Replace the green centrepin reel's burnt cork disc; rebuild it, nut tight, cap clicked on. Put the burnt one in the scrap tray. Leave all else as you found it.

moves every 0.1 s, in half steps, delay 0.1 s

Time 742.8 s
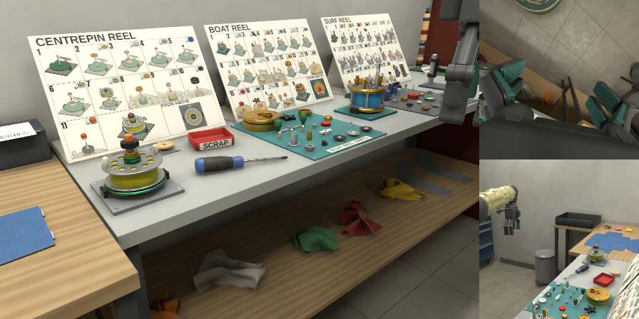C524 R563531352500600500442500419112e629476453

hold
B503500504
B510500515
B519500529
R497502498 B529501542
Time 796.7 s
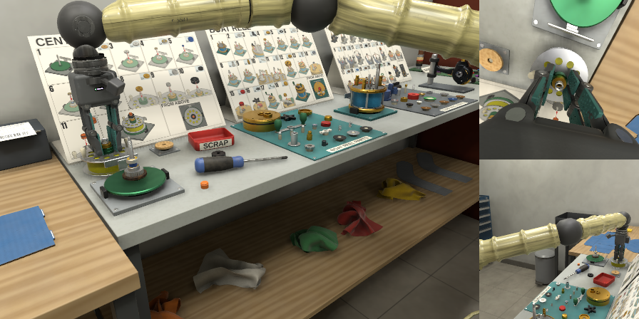C524 R426567432500600500420500440027e540503472

hold
hold
R501502498
R501504498
R500498500
hold
hold
R501498498
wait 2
R500500500500500500517
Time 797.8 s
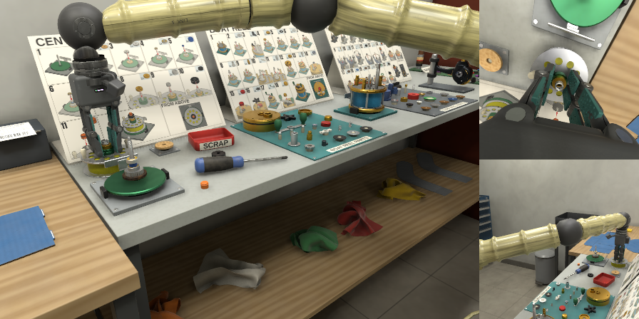C524 R426567432500600500420500440027e540503472

hold
hold
R501498498
R501494498
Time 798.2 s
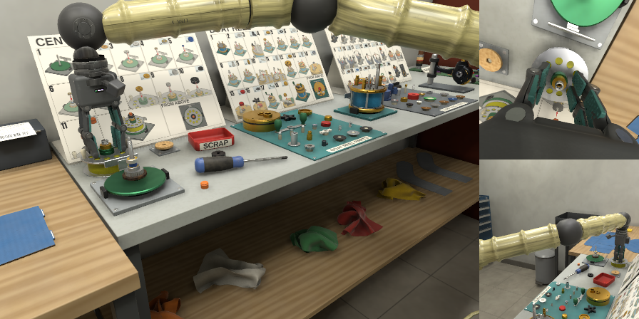C524 R426567432500600500420500440044e540503472

R501476498
R502454497
R511428488500500500503
R520412475
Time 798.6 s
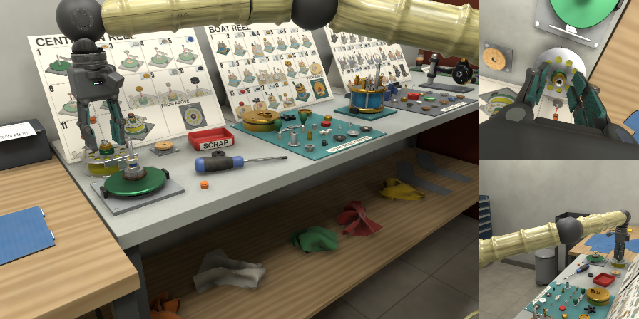C524 R427562432500600500420500440044e540501471

R534418456
R548440436
R558470426
R563492422
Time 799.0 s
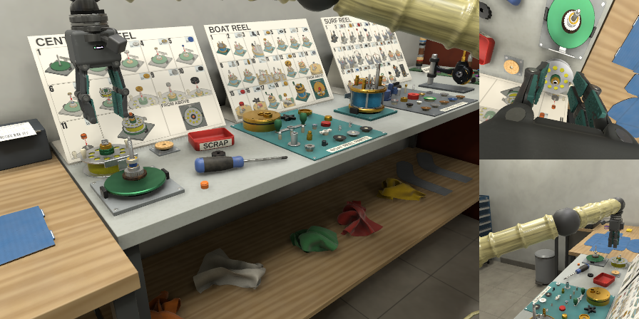C524 R434545423500600500420499440047e544491472

R562510424
R555524433
R535548458
R514568480
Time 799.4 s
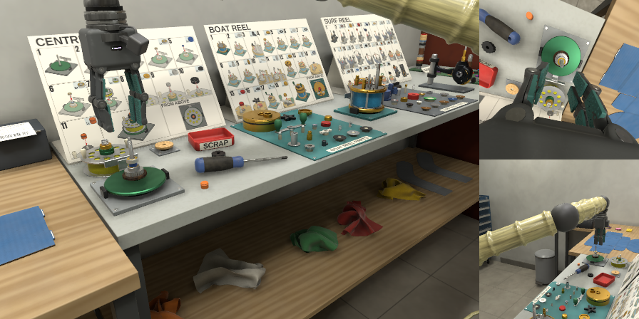C524 R447546407499600500420500440047e546487475

R503576495
R501570498
R501552498
R501536498
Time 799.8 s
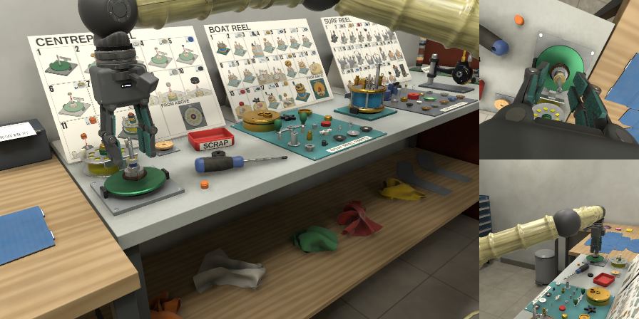C524 R449561404500600500420500440047e544493476

R500516500
hold
hold
hold
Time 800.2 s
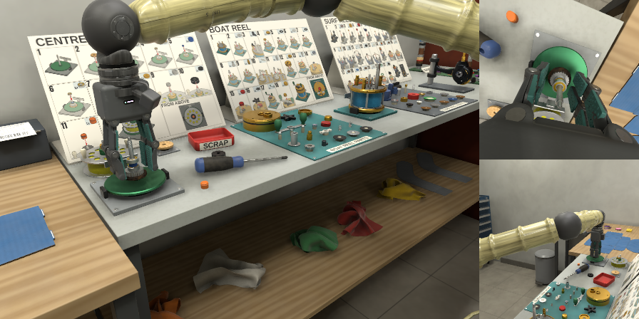C524 R449566404500600500420500440047e544495476

R500500500500500500460
R500500500500500500460
R500500500500500500460
R502500501500500500470
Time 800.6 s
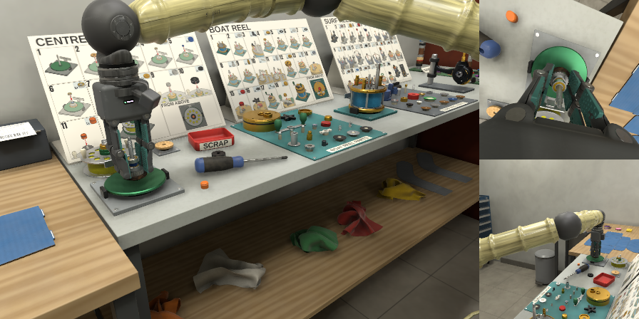C524 R449566404500600500420500440029e544495476

R501496498
R501480498
R500460500
R502440501
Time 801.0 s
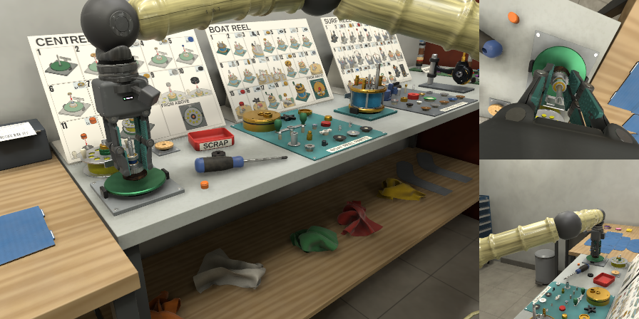C524 R449564404500600500420500440029e544494476

R501430498
R501428498500500500500
R502434504
R512444521
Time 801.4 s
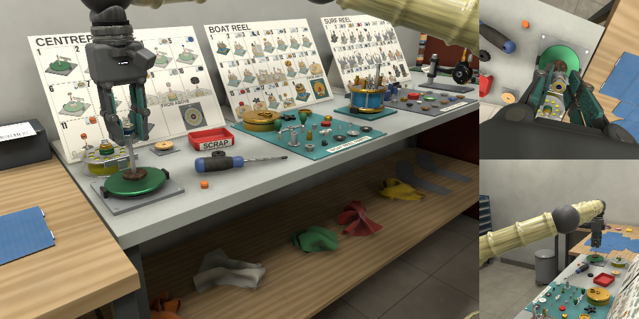C524 R449549404500600500420500440029e546488475

R524458542
R535474564
R545490579
R547510582
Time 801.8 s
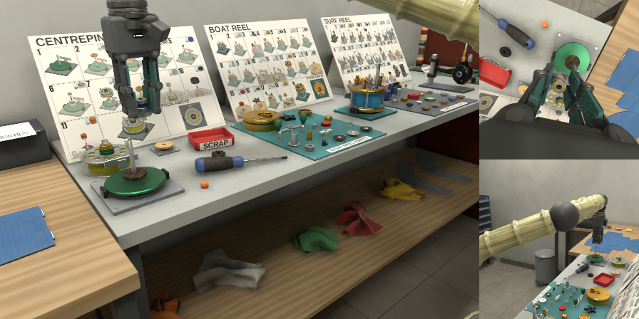C524 R455541415499600500420499440029e551484483

R543530577
R535558562
R526578543
R514588525
